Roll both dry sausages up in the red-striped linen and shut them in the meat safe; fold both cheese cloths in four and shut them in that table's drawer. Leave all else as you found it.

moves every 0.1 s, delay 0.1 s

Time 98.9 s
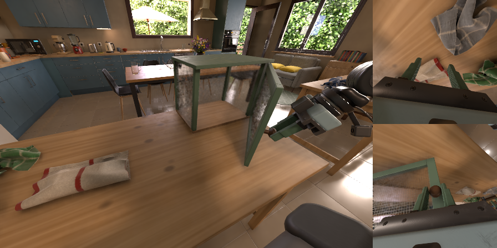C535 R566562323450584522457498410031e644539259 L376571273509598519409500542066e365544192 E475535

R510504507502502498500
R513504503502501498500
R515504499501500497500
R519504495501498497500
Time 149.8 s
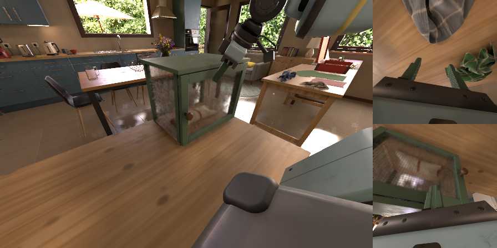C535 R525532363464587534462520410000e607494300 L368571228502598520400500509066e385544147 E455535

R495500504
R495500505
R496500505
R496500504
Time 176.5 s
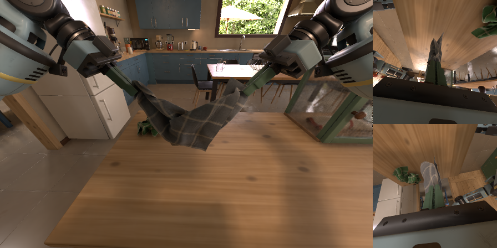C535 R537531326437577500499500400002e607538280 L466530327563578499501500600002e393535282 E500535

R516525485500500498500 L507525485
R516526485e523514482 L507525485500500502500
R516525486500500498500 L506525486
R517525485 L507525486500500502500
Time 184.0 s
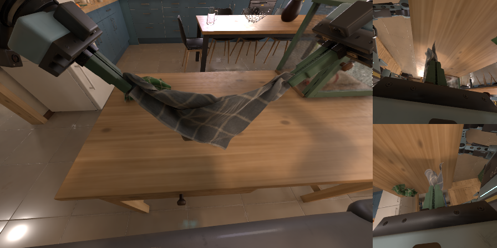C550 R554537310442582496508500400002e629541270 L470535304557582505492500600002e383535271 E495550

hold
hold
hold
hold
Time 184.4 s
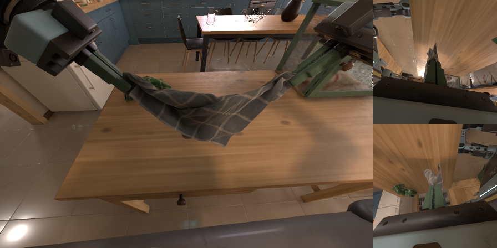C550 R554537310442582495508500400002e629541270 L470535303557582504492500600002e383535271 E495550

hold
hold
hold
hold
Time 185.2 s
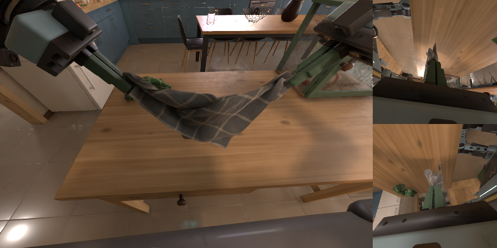C550 R554537310442582495508500400002e629541270 L470535303557582504492500600002e383535271 E495550

R500509504 L499510504
R500513506 L499513505
R499516509 L499516508
R499517511 L499518510
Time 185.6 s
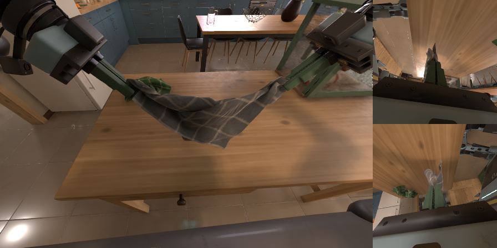C550 R554541312442582495508500400002e629543270 L469540305557582504492500600002e382537271 E495550

R499518514 L498519514
R499517517 L498518517
R498516520 L498516519
R498515522 L498516521
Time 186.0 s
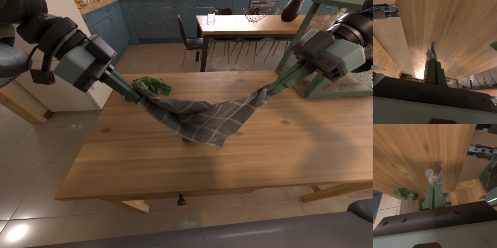C550 R554549318442582495509500400002e628546271 L469547312557582504492500600002e383542271 E495550

R498515523 L498515522
R498514522 L499515522
R498514522e492503508 L498515522
R498515523e491502509 L498515522
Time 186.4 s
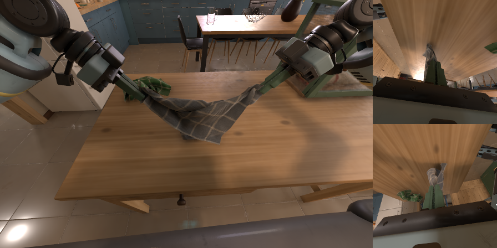C550 R553555328442581495509500400002e624549275 L468554321557582504492500600002e385545273 E495550

R499515522 L498515522
R499516521 L498516521
R499517521 L498517520
R498518520 L498518519e506503504
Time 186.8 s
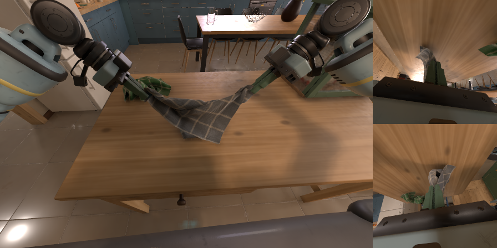C550 R552562337442582495509500400002e620550279 L467561330557582504492500600002e389548276 E495550

R498519519 L499518519
R498520518 L499517518
R499520518 L499519518
R499520518 L498519518
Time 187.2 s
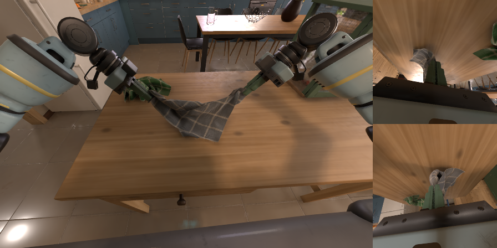C550 R552570345442582495509500400002e615553283 L467568339557582504492500600002e392550277 E495550

R498520518 L498518518
R498520518 L499518517
R499520518 L499518517
R499520518 L498518518
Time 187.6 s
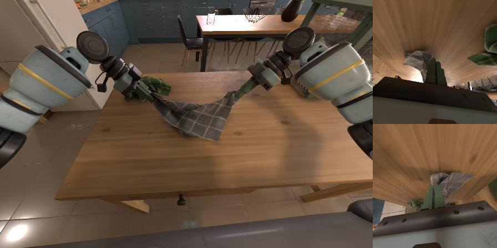C550 R551579353442582495509500400002e610555286 L466576346558582504492500600002e396553280 E495550

R499520518 L498518518
R498519518 L499518517
R499517516 L499516515
R499514514 L499514513
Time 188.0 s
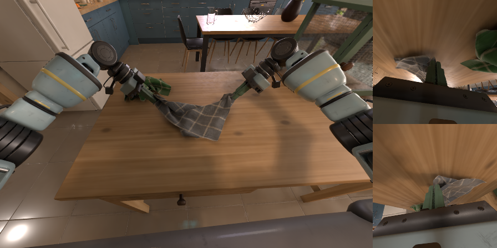C550 R551587361442582495509500400002e603557290 L466584354558582504492500600002e402555282 E495550

R499511510 L499510510
R499507506 L499506506
R500503503
hold
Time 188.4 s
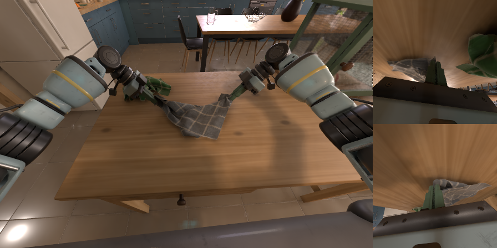C550 R550592364442582495509500400002e598557292 L465588358558582505492500600002e406555284 E495550

R500500500 L501500500
hold
R500500500500500500531
hold
hold
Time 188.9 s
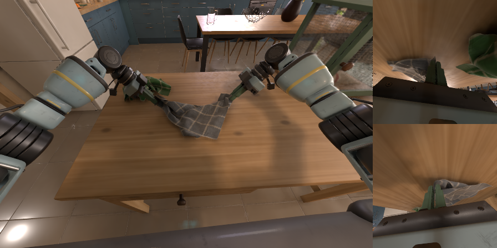C550 R550592365443582495509500400013e598557293 L465588358557582505492500600002e406556284 E495550

hold
hold
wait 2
R502498500
R504494499
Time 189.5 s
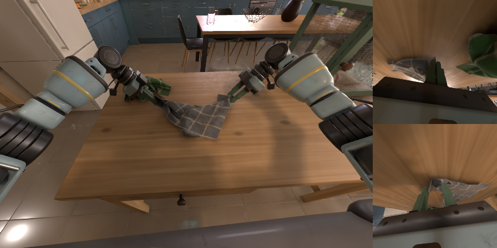C550 R550591365443582495509500400033e598557293 L465588358558582505492500600002e406556284 E495550

R508489499500501500500
R509486498e509491498
R507485493500502498500
R502485487499504496500
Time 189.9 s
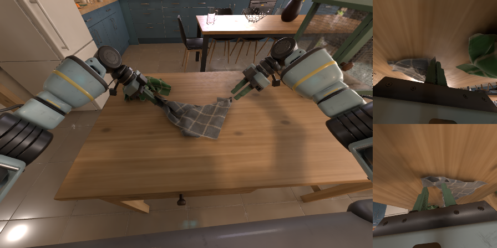C550 R553586364443582496508500400033e600555292 L465588358557582505492500600002e406555284 E495550

R494488479499506494500
R487492472499508492500
R482496466498510490500
R479497463498511489497
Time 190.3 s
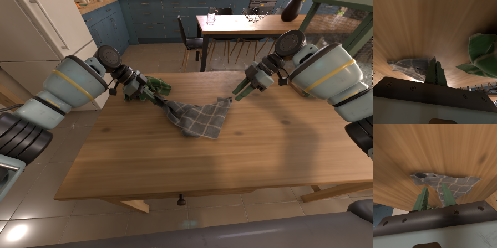C550 R550582354452587501497499400033e608554287 L465587358558582505492500600002e406555284 E495550

R477498462498512489500
R477498463497512489500
R478498464497511489500
R478499464498510489500e495492505
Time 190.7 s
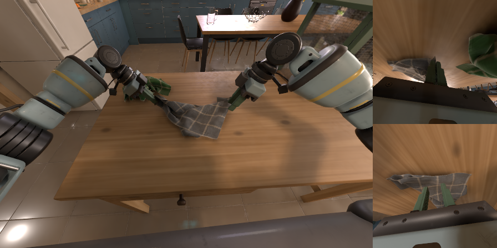C550 R540581338467594505479498402030e612554285 L465587358558582505492500600002e406555284 E495550

R479502467498509491500
R481505471499507494500
R484511476499504497500
R485513480499501498500
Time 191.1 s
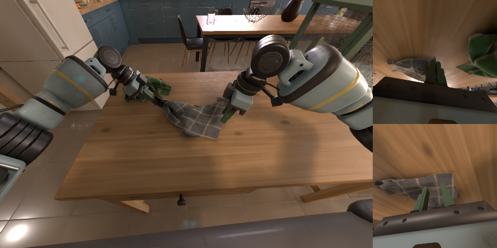C550 R532582325479598508467501406030e609552287 L465588358558582505492500600002e406555284 E495550

R487513483 L500500500
R489512487
R492509490
R495505494
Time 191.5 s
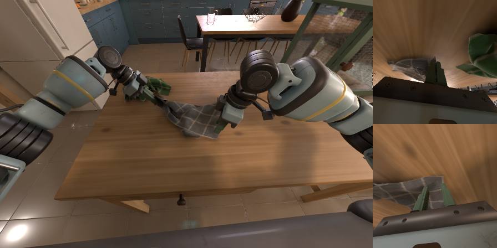C550 R526588318481598507467500406030e607555288 L465588358558582505492500600002e406555284 E495550

R498502497
hold
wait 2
R499502499500501500500
R498504498
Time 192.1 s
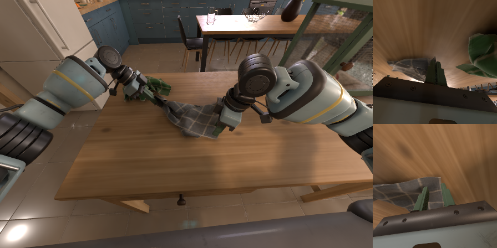C550 R526588317481598507467500406030e606556288 L465588358558582505492500600002e406555284 E495550

R497506497500501500500
R496508497500502501500
R496510496
R497511496500501500500
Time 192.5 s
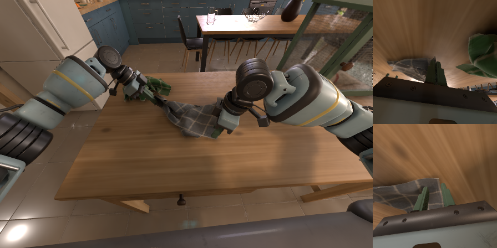C550 R524591316480598507465500406030e606557288 L465588358558582505492500600002e406555284 E495550

R498510497
R498509499500501500500
R499508500
R500507500
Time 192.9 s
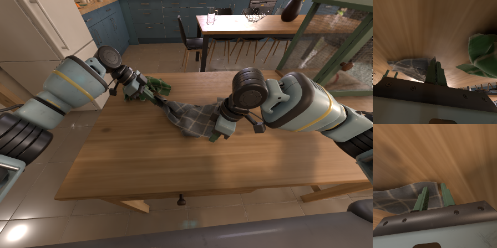C550 R523595314480598508463500407030e606560288 L465588358558582505492500600002e406555284 E495550

R501505500
R500503500
hold
hold
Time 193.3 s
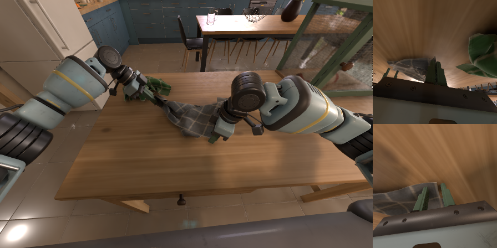C550 R523597315480598508463500407030e606560288 L465588358558582505492500600002e406556284 E495550

R501503501499500500496
R501503502499500500492
R501503502
R501503501500500500495
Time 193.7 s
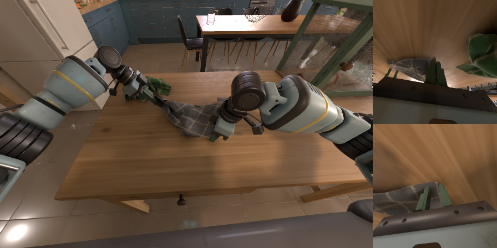C550 R523597315480598508463500407022e606560288 L465588358558582505492500600002e406556284 E495550

R501503502
R501503502499500500496
R501503502
R501503502500500500495
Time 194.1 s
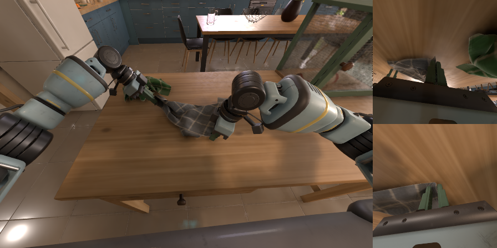C550 R524597316480598507463500407014e606560288 L465588358558582505492500600002e406556284 E495550

R501503503
R501503502500500500497
R502503502
R502503502
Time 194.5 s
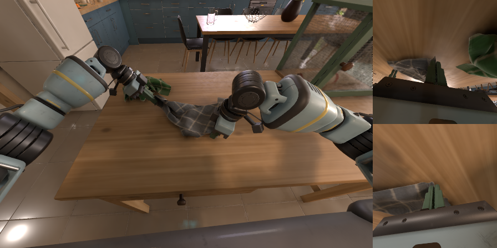C550 R524597316480598508463500407002e606560287 L465588358558582505492500600002e406556284 E495550

R501503503
R501503503
hold
hold
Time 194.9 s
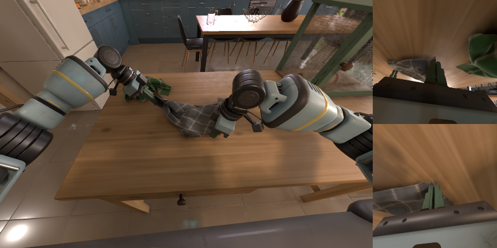C550 R524597317480598508463500407002e606560287 L465588358558582505492500600002e406556284 E495550

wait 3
R502499502500499500500 L500497500
R502494503500498500500 L501493498500500501500
R503485505500497501500 L502487496
R504477505500495502500 L503483494500500502500e496489500
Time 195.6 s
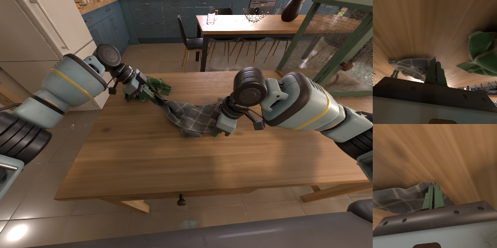C550 R525595318479598507465499406002e606560287 L466586357557582505492500600002e406555284 E495550

R505472507501494502500 L503478492499500502500e496486501
R506468509501493502500 L504475491499501503500
R506466510501493502500e503482502 L503473490500501503500
R506466510501493503500 L504472490500500503500
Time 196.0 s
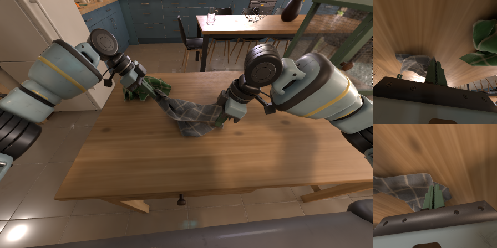C550 R527582321476597506474499403002e607555288 L467576353554584504492500600002e405550284 E495550

R506466509501493503500 L504473491
R506467509500493503500 L504473491499500502500
R506466510500494502500 L504472491500501502500
R507466510501494502500 L504470492500501502500
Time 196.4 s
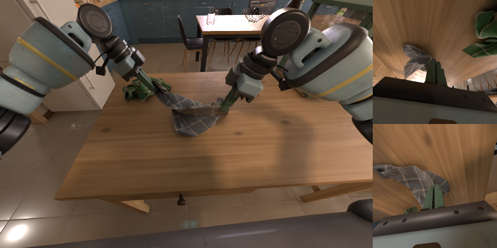C550 R530568325471596504484499401002e608548289 L469564349551586504492500600002e404544284 E495550

R507466509501495502500 L503469492499500502500
R507467509500496502500 L503468492499500502500e503480500
R507467510500496502500e497479502 L503468493500500502500e503477500
R508467510500496503500e499474500 L502468493
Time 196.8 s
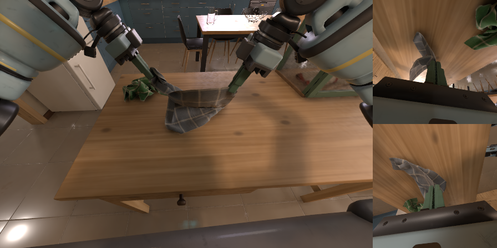C550 R533553329468595502492499400002e606541291 L470551346548588503492500600002e405536285 E495550

R508466510500497503500e499471499 L503467493500500501500
R508467510501497502500e498471499 L503467493500500502500
R508467510501496502500e495476500 L503469493e506490500
R507466510500496502500e494475498 L502467493500500501500e509479500
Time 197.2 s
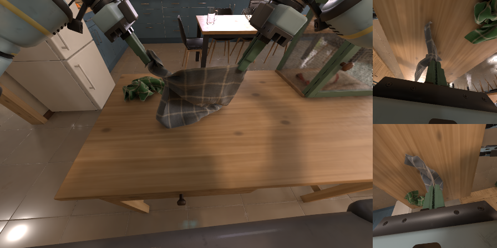C550 R536539334464593501497500400002e605530290 L471537343546589504492500600002e408527285 E495550

R507467510500497502500e492474499 L503468493499501502500
R508467509500497502500e491473498 L502468492500500502500
R508466509500496502500e489471497 L503468492500500501500
R507467510501496502500 L502468493500500501500
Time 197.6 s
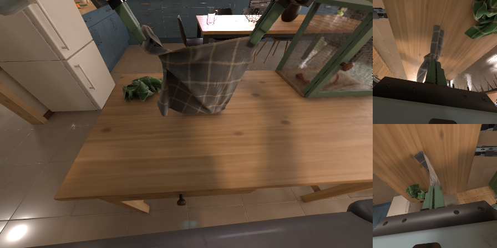C550 R540524338461592498503499400002e602519290 L472523339544590503492500600002e412518285 E495550

R506471509501497502500 L502471494500500502500
R505477507500498502500 L503477495
R504483505500498501500 L502483497
R503488504 L500490498
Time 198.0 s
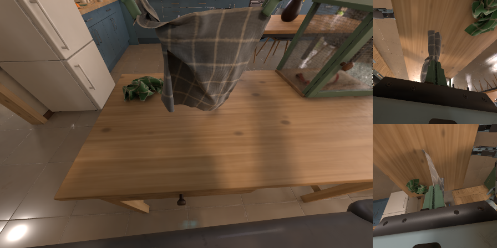C550 R542512341459591496507499400002e595510290 L473511337543590503492500600002e417510283 E495550

L500495499
hold
R500500500
hold
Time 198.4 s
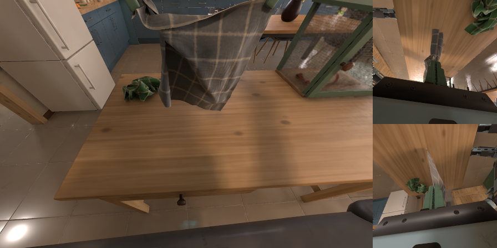C550 R543510342459591496508499400002e593508290 L473509336543590503492500600002e419508283 E495550

hold
hold
hold
E500499
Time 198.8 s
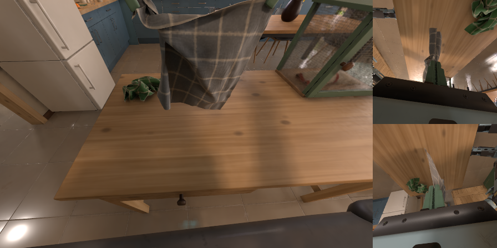C550 R543510342459591496508500400002e593508290 L473509336543590503492500600002e419508283 E495550

E497485
E492462
E488442
E488442
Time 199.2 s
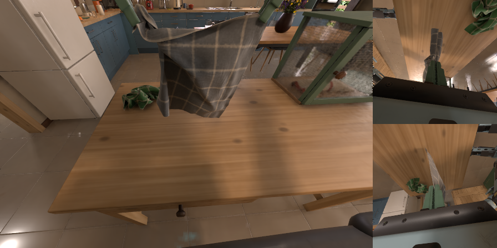C545 R541512341459591496510500400002e592510290 L471511335542590504490500600002e418510280 E494545

E492460
hold
hold
hold
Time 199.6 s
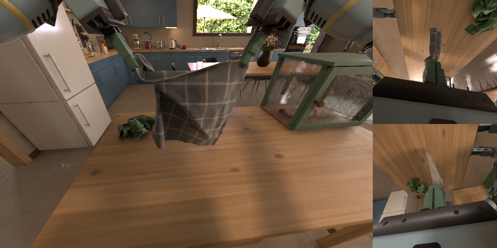C535 R537516341459591494513500401002e590513292 L468515332542590505487500599002e416513276 E492535

hold
hold
hold
hold
